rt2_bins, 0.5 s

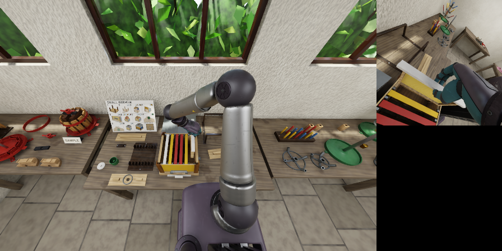R 459 124 1113, 1 0 -100, 0 -100 0, 15, tips 15 31 124, 24 61 125, 6 61 125, -10 42 56, -22 42 51. Base. Head 0 52. Camera 17 155 1760, 61 0 -79, 0 -100 0

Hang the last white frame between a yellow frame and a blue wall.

0 127 129 127 128 128 128 255 128 128 128 128 128 128 128 128 128 128 128 128 128 128 128 128 128 128 128 128
